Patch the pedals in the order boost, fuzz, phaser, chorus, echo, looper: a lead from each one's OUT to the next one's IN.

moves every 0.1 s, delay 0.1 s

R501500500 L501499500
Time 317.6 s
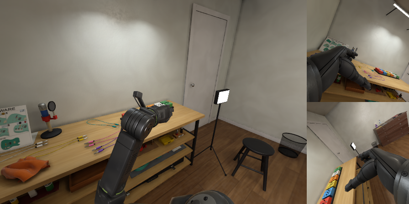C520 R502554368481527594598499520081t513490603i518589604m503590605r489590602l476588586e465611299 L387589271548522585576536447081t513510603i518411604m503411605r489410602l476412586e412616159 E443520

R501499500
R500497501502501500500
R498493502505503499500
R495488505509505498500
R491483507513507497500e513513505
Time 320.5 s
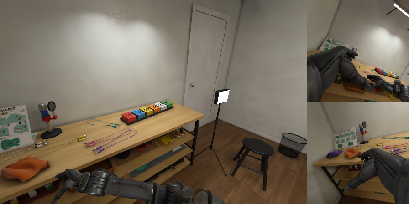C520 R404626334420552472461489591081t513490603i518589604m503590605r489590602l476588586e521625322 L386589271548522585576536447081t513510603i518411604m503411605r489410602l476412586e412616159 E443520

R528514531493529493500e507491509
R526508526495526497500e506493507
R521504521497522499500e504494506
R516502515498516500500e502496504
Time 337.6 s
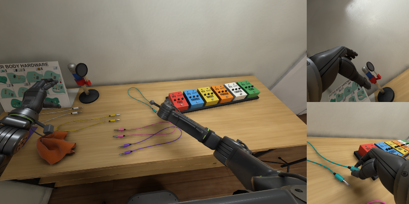C548 R512652365469590532558491581004t513526605i513548606m505537556r492533551l482533546e568614283 L404586331500562579500579438081t513510603i518411604m503411605r489410602l476412586e386602214 E494549

R530499459497476492500t501513496i502488496r500501498
R535500463497476492500t501513496i502486495m500500498r500501498l500501498
R540500470497476492500m500501498
R545499477498476492500
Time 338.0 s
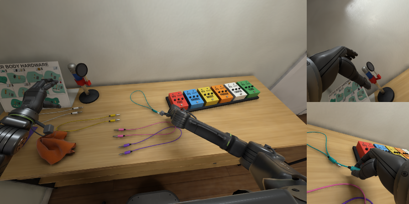C548 R524652351471594520530489595003t514527605i513548606m505537554r492535548l482534544e591608275 L404586332500562579500579438081t513510603i518411604m503411605r489410602l476412586e386602214 E494549

R549500485498475492500r500501499l500501499
R551500492498475492500
R551500498497476491500
R551500501497476491500e531456498
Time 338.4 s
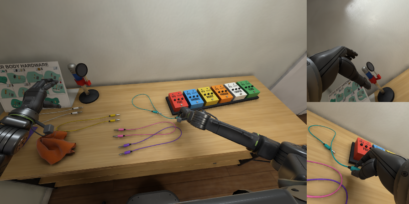C548 R538652347475596511505490599003t514527605i513548606m505538553r492536547l482535543e603598271 L404586332500562579500579438081t513510603i518411604m503411605r489410602l476412586e385602214 E494549

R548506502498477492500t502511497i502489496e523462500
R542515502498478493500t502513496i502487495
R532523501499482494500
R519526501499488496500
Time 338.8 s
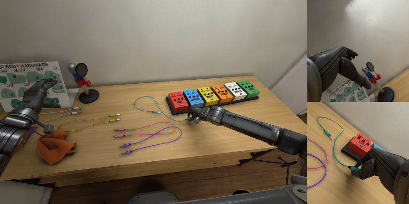C548 R553656347482598502478494597004t514527605i513548606m505538553r492536547l481535543e611586271 L404586332500562579500579438081t513510603i518411604m503411605r489410602l476412586e385602214 E494549

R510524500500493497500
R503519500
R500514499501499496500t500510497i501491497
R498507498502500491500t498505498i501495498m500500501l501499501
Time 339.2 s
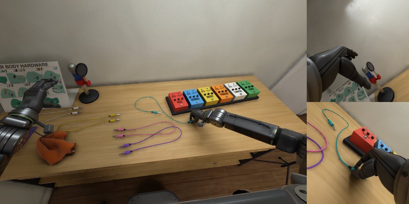C548 R557663348486599501469494595000t515531604i514543604m505538553r492536547l481535543e611586272 L404586332500562579500579438081t513510603i518411604m503411605r489410602l476412586e385602215 E494549

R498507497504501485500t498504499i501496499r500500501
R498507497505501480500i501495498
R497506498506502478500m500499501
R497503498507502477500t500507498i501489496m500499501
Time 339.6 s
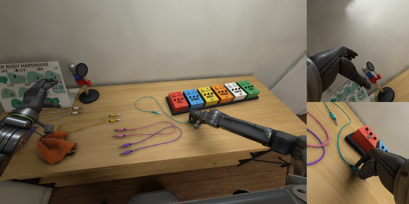C548 R557664347502600505469496595003t514527605i513549606m505538554r492536548l482534544e609589272 L404586332500562579500579438081t513510603i518411604m503411605r489410602l476412586e386602215 E494549

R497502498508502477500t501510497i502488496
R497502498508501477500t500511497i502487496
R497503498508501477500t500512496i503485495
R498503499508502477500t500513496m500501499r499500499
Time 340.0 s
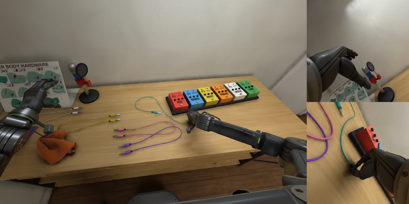C548 R556664347527595513469496595003t514527605i513549606m506537555r492536548l482534544e605594274 L404586332500562579500579438081t513510603i518411604m503411605r489410602l476412586e386602215 E494549

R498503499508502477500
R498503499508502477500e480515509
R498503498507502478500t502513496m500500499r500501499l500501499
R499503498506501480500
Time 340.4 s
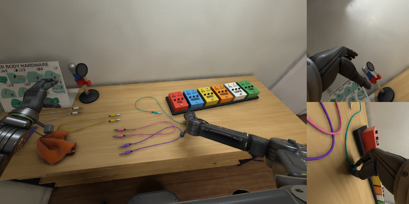C548 R556664347554582521469496595003t513527605i515548606m505538554r491536547l482535544e598600277 L404586332500562579500579438081t513510603i518411604m503411605r489410602l476412586e386602215 E494549

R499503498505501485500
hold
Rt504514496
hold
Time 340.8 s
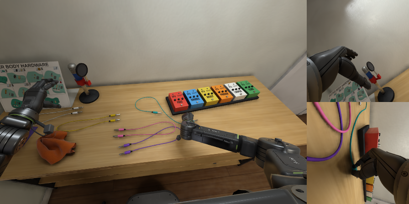C548 R556665347564573524469496595003t513527605i515548606m506538553r491536547l482535543e595603278 L404587332500562579500579438081t513510603i518411604m503411605r489410602l476412586e386602215 E494549

hold
R501489499t504520493i502479491
R502475500501501501500t505524490i503475487
R503461502503504506500t504525490
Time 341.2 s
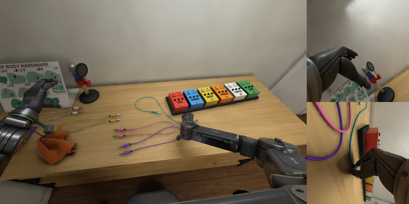C548 R556663347564573523469497595003t515527605i514548606m506538553r491536547l482535543e594603278 L404587332500562579500579438081t513510603i518411604m503411605r489410602l476412586e386602215 E494549

R505454504505508512500t502519493i503481491
R506456505507511516500t500517494i503484493
R508460507508513518500t500520493i503482492e514486498
R509465509508513519500t500522492i503479491e512487498
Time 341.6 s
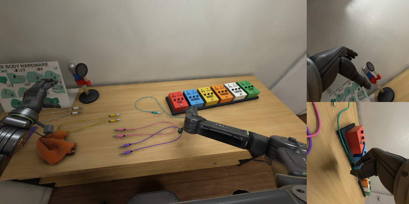C548 R557650348556580522479488597003t517527605i515547606m506538553r491536547l482535543e599598277 L404586332500562579500579438081t513510603i518411604m503411605r489410602l476412586e386602214 E494549

R510467511509513519500t501524490i503476488e511487498
R512469513509513519500t501526489i504474486
R513472514509513519500t501522491i504477489
R515475517508513519500t500515495i503485494m500500499
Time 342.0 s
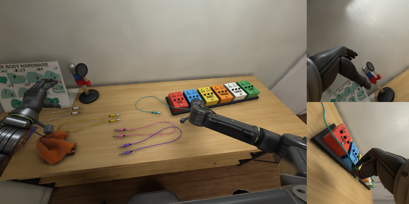C548 R560639352541588523498476597003t517527605i513547606m506538553r491536547l482535543e603594276 L404587332500562579500579438081t513510603i518411604m503411605r489410602l476412586e386602214 E494549

R517478520508513519500t499513496i502487495
R519482522508513519500
R520486524509513519500
R520489525509513519500
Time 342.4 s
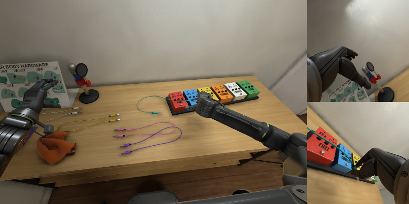C548 R565633359525593526518469593003t516527605i513548606m506538552r491536547l482535543e606592275 L404587332500562579500579438081t513510603i518411604m503411605r489410602l476412586e386602214 E494549

R521491525509513519500
R521492525509513519500
R521494525509513519500t500515495i503485494
R521495525509513519500
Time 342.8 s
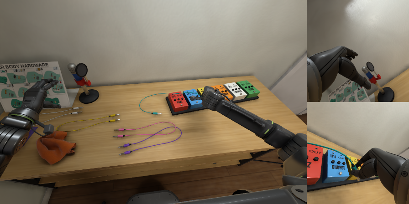C548 R571630368509594533539466586003t516527605i513548606m506538552r491536547l482535543e606591274 L404587332500562579500579438081t513510603i518411604m503411605r489410602l476412586e385602214 E494549

R521497525508513519500
R521498525508513519500t500517495i502483493m500500501e494504505
R521499525508514519500t501519493i502480491e493504507
R521499526509514519500t501521492i502478490
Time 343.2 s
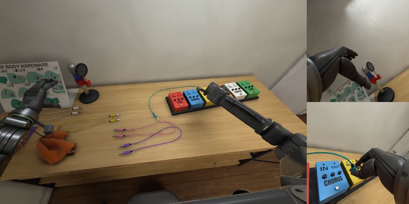C548 R577629377494591542559470575003t515527605i515548606m506538552r491536547l482535543e605593275 L404587332500562579500579438081t513510603i518411604m503411605r489410602l476412586e385602214 E494549

R520500526509513519500t502524491i503476488
R521500526509513519500t503526489i504474486
R520501525509513519500
R521501525509514519500i505475487
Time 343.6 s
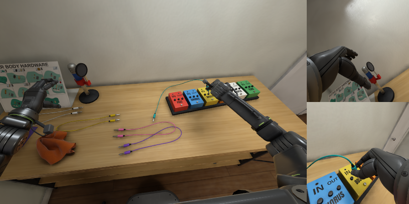C548 R585629388480582553577479560003t515527605i514547606m506538553r491536547l482535543e600595278 L404586332500562579500579438081t513510603i518411604m503411605r489410602l476412586e385602214 E494549

R520502525509513519500
R520503525509513519500
R520504526508513518500
R521505527507511516500
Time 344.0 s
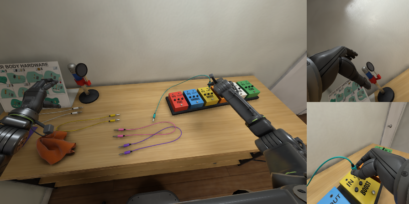C548 R590629396473572563587490548003t515527605i513547606m506538553r491536547l482535543e596597282 L404586332500562579500579438081t513510603i518411604m503411605r489410602l476412586e385602214 E494549

R520507528505509512500
R516509523
R511510516502503503500
R506508507
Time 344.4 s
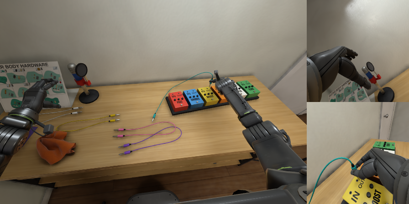C549 R597632405470565570592500540003t515527605i513547606m506538553r491536547l482535543e589597289 L404586331500562579500579438081t513510603i518411604m503411605r489410602l476412586e385602214 E494549

R502505502
Rt501519494i504481492m500500499
Rt500513496i502487495
hold
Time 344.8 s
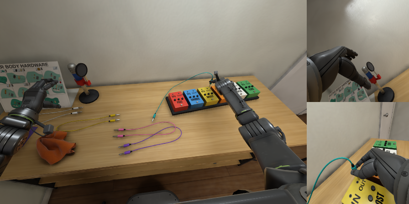C548 R598634406470564571592500539003t515527605i513547606m506538553r491536547l482535543e586596291 L404586331500562579500579438081t513510603i518411604m503411605r489410602l476412586e385602214 E494549

hold
R500499499
R500499500499500499500
R496499504496500496500t500511497i502488496
R491500508493500492500t500510497i502489496m500500501
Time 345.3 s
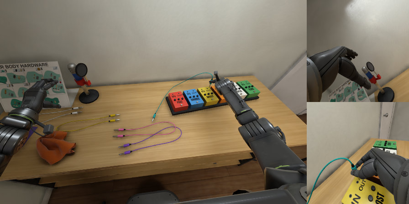C548 R598634406470565570592500539003t515527605i513548606m506538552r491536547l482535543e586596292 L404586331500562579500579438081t513510603i518411604m503411605r489410602l476412586e385602214 E494549

R486502512490500488500t500509497i502490496r500500501
R485503512488500485500m500500502r500499501l500499501
R489506508490500487500
R495507501493500491500t501512497i502489497
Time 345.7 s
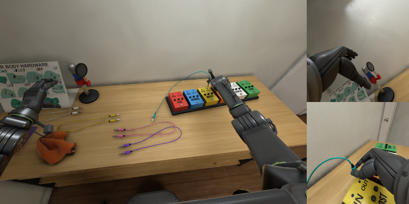C549 R594636410480576562592492540004t515526605i514547606m506538554r492536548l482535543e577591300 L404586331500562579500579438081t513510603i518411604m503411605r489410602l476412586e385602214 E494549

R500509496t500509498i501492498
R502508495m500499501r500500501l501500501
R502506495
R501502496
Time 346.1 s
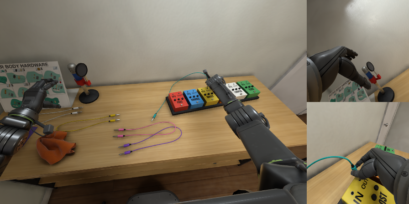C549 R594638410484579559591489540004t514526605i514548606m506538554r492535548l482534544e575591301 L404586331500562579500579438081t513510603i518411604m503411605r489410602l476412586e386602214 E494549

R501499496
R502498494
R502498493
R503498492
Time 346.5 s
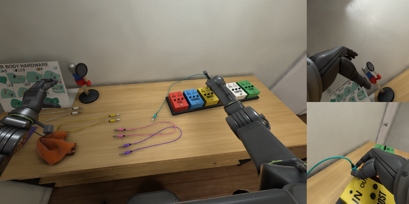C549 R594639409484579559591489540004t514526605i514548606m506537555r492535549l482534545e576592300 L404586331500562579500579438081t513510603i518411604m503411605r489410602l476412586e386602214 E494549

R504498492
R504499491
R503499492
R503499493
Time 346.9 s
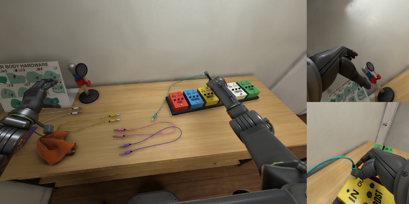C549 R595639406484579559591489540004t514526605i514548606m506537555r492535549l482534545e580594296 L404586331500562579500579438081t513510603i518411604m503411605r489410602l476412586e385602214 E494549

hold
hold
R500499498
hold
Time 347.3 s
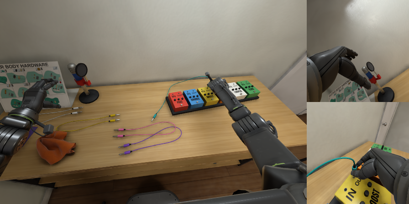C548 R595639405484579559591489540004t514526605i514548606m506537555r492535549l482534545e581595295 L404586331500562579500579438081t513510603i518411604m503411605r489410602l476412586e385602214 E494549

hold
hold
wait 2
R500499498
hold
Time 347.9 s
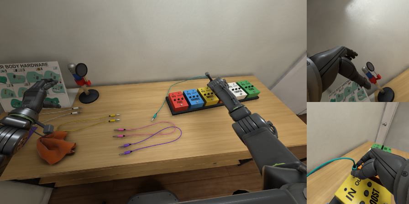C548 R595639405484579559591489540004t514526605i514548606m506537555r492535549l482534545e581595295 L404586331500562579500579438081t513510603i518411604m503411605r489410602l476412586e385602214 E494549

hold
hold
R500501498t501513496i502488495m500500501r500500501
R500502499t502517495i503483493m500501500r500500499
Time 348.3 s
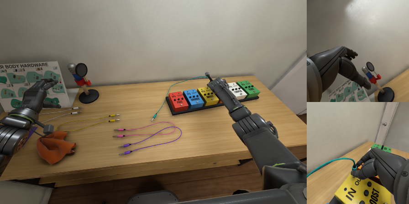C549 R595639405484579559591489540004t514526605i514548606m506537555r492535549l482534545e581595295 L404586331500562579500579438081t513510603i518411604m503411605r489410602l476412586e385602214 E494549

R500504499m500501499l500500499
R500505499t501518494
R500506499t501517494m500500498r500501498
R500507499i499482492l500501499
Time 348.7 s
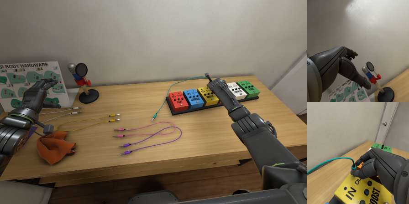C548 R595640405484579559591489540003t516527605i518547606m506538554r492535548l482534544e581595295 L404586331500562579500579438081t513510603i518411604m503411605r489410602l476412586e386602214 E494549

R501509499t501519493i500479490
R501510499t501522492i501476488
R500508500499500500500t501525490i502473486
R500505500t502527488i506472485
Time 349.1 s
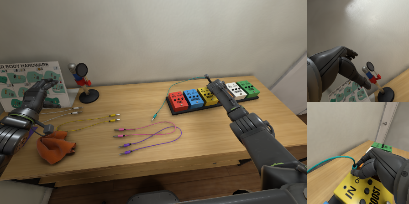C548 R596642406484579559591489540002t517527605i513547606m506537553r492536547l482535543e580595296 L404586332500562579500579438081t513510603i518411604m503411605r489410602l476412586e386602215 E494549

Rt502530486i507470483
Rt501531485i507469481
hold
hold
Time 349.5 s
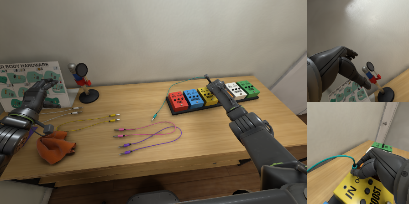C548 R596642406484579559591489540002t517528605i513547606m506537553r492536547l482535543e579595297 L404586332500562579500579438081t513510603i518411604m503411605r489410602l476412586e386602215 E494549

R500502499t500517494i503483493
Rt500501500i500501500
R500501498t500499500
R500500498500501500500t500498500i499501500
R500497499500503502500t499498500i499501500
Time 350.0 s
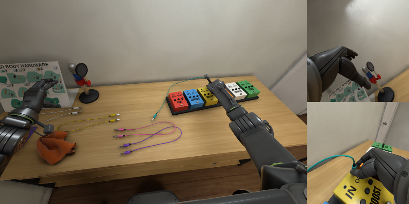C548 R596643405484580558591489540004t518527605i514550606m506537553r492536547l482535543e579595297 L404586332500562579500579438081t513510603i518411604m503411605r489410602l476412586e386602214 E494549

R499493499501505504500t499497500i499502500
R498489499501508507500t498495500i499507499m500500502r500498502l500498502e500495503
R498488499501509508500t497497499i499505499m500499506r500498503l500499502
R499488499501509508500t497500499m500500505r500498506l501498505
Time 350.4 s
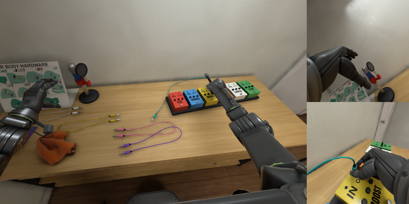C549 R595641405484579560593492536009t517523605i513552606m506537553r492536547l482535543e579595296 L404586331500562579500579438081t513510603i518411604m503411605r489410602l476412586e385602214 E494549

R499491499501508507500t497502500i500501500m500500503l500499503
R499494499m500500502
Rt499501500r500500502l500500501
R500498499r500500502l501500501
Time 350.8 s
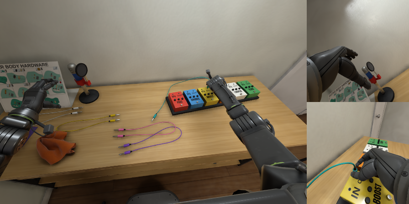C548 R595638405483577562596499527011t513523605i513556605m506537558r492534553l482533547e579594297 L404586331500562579500579438081t513510603i518411604m503411605r489410602l476412586e386602214 E494549

Rm500500502
Rr500500502l500500501
Rl500500502
Rt499504500i500494500m499500502
R501500500
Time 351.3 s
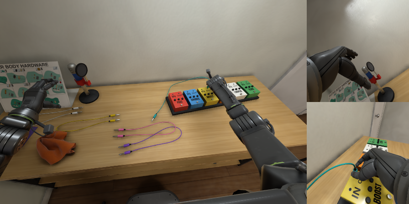C548 R595638406483577562597500526010t513524604i513556606m506537561r492534556l482533549e579594297 L404586331500562579500579438081t513510603i518411604m503411605r489410602l476412586e385602214 E494549

Rt500504500i501494500
Rt500504500i501494500
Rt500504500i501494500
Rt500504500
